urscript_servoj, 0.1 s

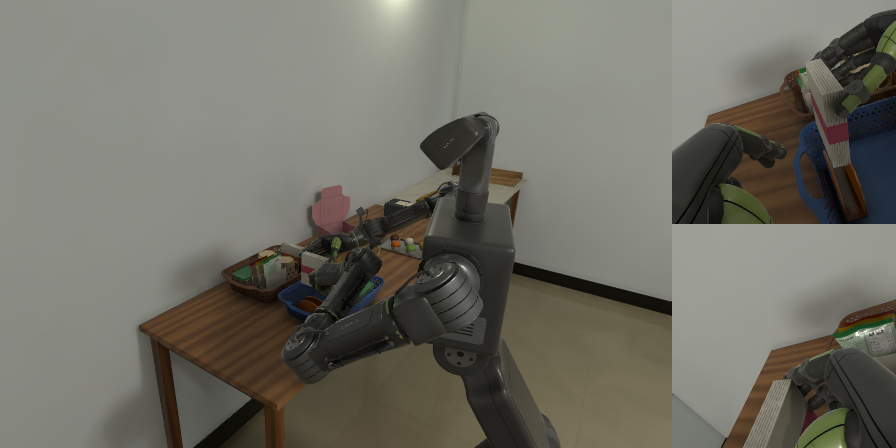R joints 24 85 -50 114 28 5 121, 463 -269 228, 25 89 -38, 96 -28 -1, 94, tips 15 -10 124, 20 101 126, 4 97 126, -13 92 122, -28 94 107. L joints 53 4 -80 116 10 -91 91, 372 -160 192, 11 -38 -92, -97 14 -18, 96, tips 15 9 124, 24 -103 125, 7 -103 125, -9 -40 66, -21 -39 59. Torso joints 462. Base. Camera 24 904 830, 28 -89 -36, -95 -31 2
servoj([0.4103, 1.4790, -0.8750, 1.9941, 0.4864, 0.0952, 2.1063]) # right
rq_move(5) # right
set_thumb([0.015, -0.010, 0.124]) # right
set_index([0.020, 0.101, 0.126]) # right
set_middle([0.004, 0.097, 0.126]) # right
set_ring([-0.013, 0.092, 0.122]) # right
set_little([-0.028, 0.094, 0.107]) # right
servoj([0.9294, 0.0702, -1.3909, 2.0302, 0.1760, -1.5796, 1.5812]) # left
rq_move(0) # left
set_thumb([0.015, 0.009, 0.124]) # left
set_index([0.024, -0.103, 0.125]) # left
set_middle([0.007, -0.103, 0.125]) # left
set_ring([-0.009, -0.040, 0.066]) # left
set_little([-0.021, -0.039, 0.059]) # left
set_torso([0.462])
set_base([0.000, 0.000, 0.0000])

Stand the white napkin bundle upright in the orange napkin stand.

servoj([0.4240, 1.4756, -0.8859, 1.9962, 0.4763, 0.0874, 2.1155]) # right
rq_move(45) # right
set_thumb([0.014, 0.004, 0.127]) # right
set_index([0.020, 0.096, 0.127]) # right
set_middle([0.004, 0.089, 0.126]) # right
set_little([-0.028, 0.094, 0.108]) # right
servoj([0.9284, 0.0765, -1.3888, 2.0336, 0.1777, -1.5752, 1.5806]) # left
set_ring([-0.009, -0.040, 0.065]) # left
set_base([-0.006, -0.009, -0.0070])
